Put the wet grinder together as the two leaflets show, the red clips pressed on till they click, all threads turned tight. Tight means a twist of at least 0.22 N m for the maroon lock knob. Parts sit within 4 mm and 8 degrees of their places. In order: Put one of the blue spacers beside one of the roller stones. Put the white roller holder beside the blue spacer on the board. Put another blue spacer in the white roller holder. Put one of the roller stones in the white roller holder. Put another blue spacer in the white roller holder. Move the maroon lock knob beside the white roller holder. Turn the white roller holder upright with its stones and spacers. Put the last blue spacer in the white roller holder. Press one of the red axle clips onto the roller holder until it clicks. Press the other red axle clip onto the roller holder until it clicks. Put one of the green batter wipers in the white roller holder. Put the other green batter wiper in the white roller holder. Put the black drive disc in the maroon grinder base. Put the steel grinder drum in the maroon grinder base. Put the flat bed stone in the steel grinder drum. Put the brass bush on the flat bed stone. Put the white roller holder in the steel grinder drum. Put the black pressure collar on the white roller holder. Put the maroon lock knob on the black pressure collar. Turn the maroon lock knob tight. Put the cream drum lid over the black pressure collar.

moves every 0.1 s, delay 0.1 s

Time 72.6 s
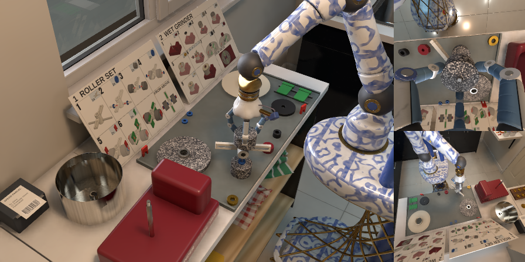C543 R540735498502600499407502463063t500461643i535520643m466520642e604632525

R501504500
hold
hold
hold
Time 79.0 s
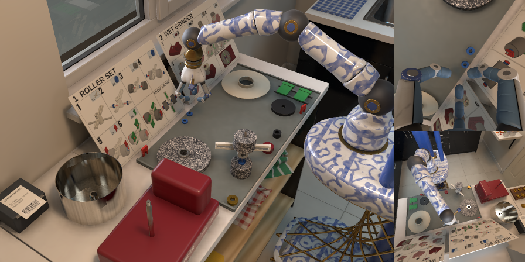C543 R498754567501600499418501558034t500475632i521512632m478512632e575669549

R494526509501504501500
R497517503
R499509500
R500505499
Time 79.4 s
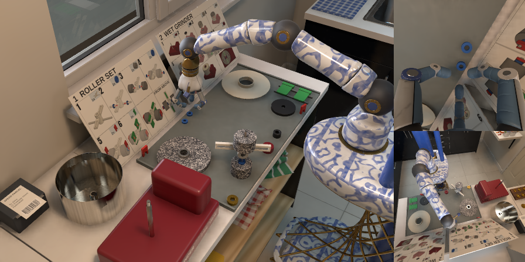C543 R496764570500600500421500562034t500475632i521512632m478512633e571678550

hold
hold
hold
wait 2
R500505500
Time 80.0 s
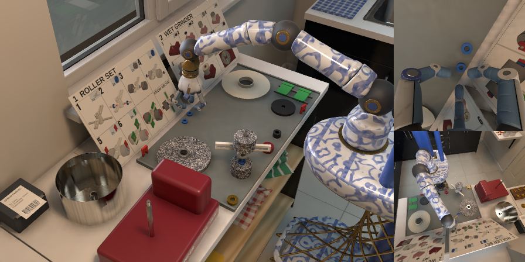C543 R496765570500600500421500562034t500475632i521512632m478512633e571678550

R500512500
R500518499
R500521499
R501518500
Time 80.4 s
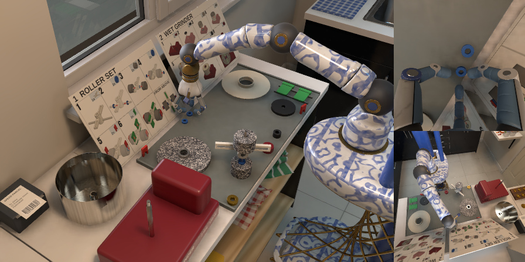C543 R496771570500600500421500562034t500475632i521512632m478512633e570680550

R500511500
R500506500
R500503500
R500501500
